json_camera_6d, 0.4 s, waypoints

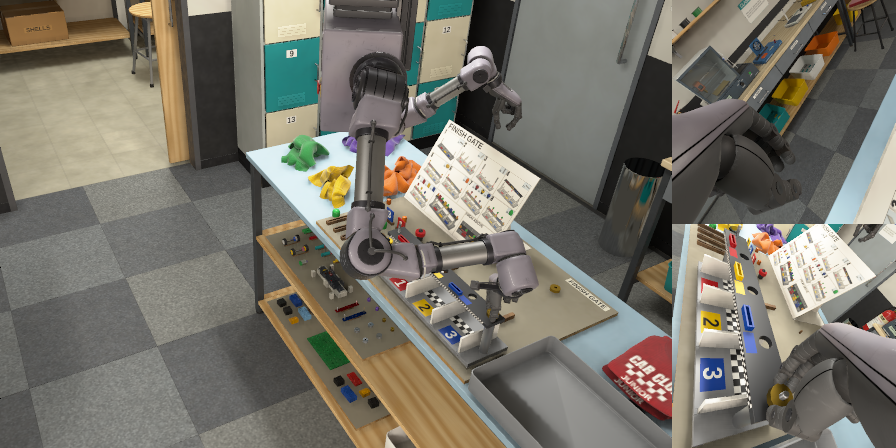R 372 208 1558, -4 82 57, 16 -56 81, 21, tips 15 29 124, 22 65 125, 5 66 125, -12 43 56, -28 40 51. L 522 -307 2036, -4 82 57, -100 -4 -2, 17, tips 15 -31 124, 22 -62 126, 5 -63 125, -11 -40 66, -27 -38 59. Base. Camera 1203, 4 -82 -57
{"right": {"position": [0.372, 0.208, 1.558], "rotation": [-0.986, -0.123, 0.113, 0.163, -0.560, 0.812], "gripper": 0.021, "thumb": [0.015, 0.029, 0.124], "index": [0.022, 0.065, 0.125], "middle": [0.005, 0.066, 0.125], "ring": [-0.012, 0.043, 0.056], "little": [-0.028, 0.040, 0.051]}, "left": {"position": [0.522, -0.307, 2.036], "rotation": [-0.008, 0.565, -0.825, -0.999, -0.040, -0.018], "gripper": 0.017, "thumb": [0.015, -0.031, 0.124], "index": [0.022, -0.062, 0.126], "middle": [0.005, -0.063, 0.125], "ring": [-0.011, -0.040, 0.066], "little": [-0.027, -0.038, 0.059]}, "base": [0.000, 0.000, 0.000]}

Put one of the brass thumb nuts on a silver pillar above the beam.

{"right": {"position": [0.372, 0.207, 1.560], "rotation": [-0.502, -0.495, 0.709, 0.864, -0.266, 0.426], "gripper": 0.006, "thumb": [0.017, 0.046, 0.119], "index": [0.021, 0.056, 0.123], "middle": [0.005, 0.056, 0.121], "ring": [-0.012, 0.043, 0.056], "little": [-0.027, 0.039, 0.051]}, "left": {"position": [0.522, -0.306, 2.036], "rotation": [-0.010, 0.566, -0.824, -0.999, -0.043, -0.017], "gripper": 0.017, "thumb": [0.015, -0.031, 0.124], "index": [0.022, -0.063, 0.126], "middle": [0.005, -0.063, 0.126], "ring": [-0.011, -0.040, 0.066], "little": [-0.027, -0.038, 0.059]}, "base": [0.000, 0.000, 0.000]}
